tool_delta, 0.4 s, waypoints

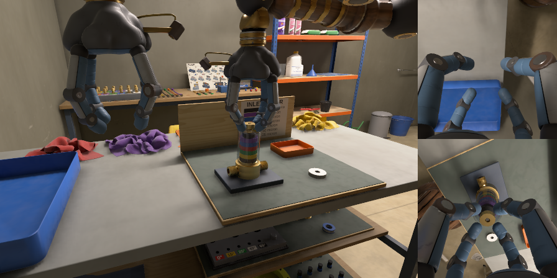R 100 159 586, 0 100 0, 73 0 68, 37, tips 0 -29 179, 28 0 179, 0 28 179, -29 0 179. L -159 100 418, 0 100 0, 88 0 -48, 70, tips 0 45 178, 44 0 179, 0 -45 179, -45 0 179. Camera 331, -1 33 95, 100 2 0

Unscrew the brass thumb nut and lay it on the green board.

R500499500499500493490t500507500i493500500m500493500r507500500 L500500500500500500501i500500500m500500500r500500500
